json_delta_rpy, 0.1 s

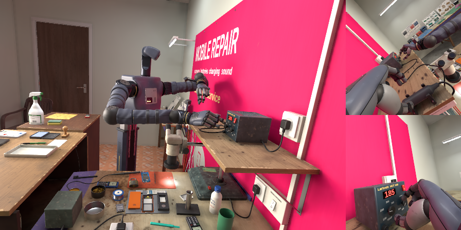R 739 -204 419, 77 51 -38, 62 -50 60, 21, tips 15 21 124, 15 72 126, 7 43 74, -10 40 66, -22 39 60. L 489 59 470, 23 -25 -94, -63 70 -34, 46, tips 15 -16 124, 24 -77 126, 6 -77 125, -10 -40 66, -21 -39 59. Base. Camera 1062 -1046 630, -56 80 -21, 80 59 9

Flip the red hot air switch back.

{"right": {"position": {"x": 3.1, "y": -2.7, "z": 2.5}, "rotation": {"roll": 2.5, "pitch": 2.8, "yaw": -0.2}, "grip": 0.23}}
